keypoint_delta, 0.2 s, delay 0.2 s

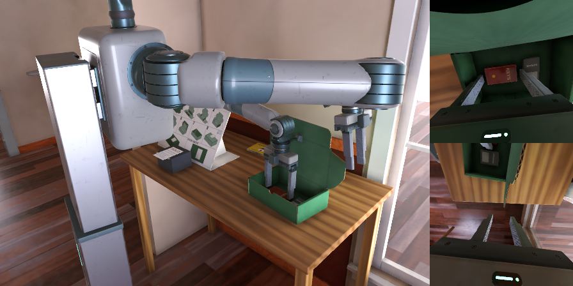R 426 513 957, 10 98 -18, 81 3 58, 49. L 215 696 1108, 0 100 0, 58 0 -81, 104. Base. Camera 729, -2 41 91, 100 4 0

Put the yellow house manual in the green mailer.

R500500500500500499500500499 L480410519495499494511500505 B500500500
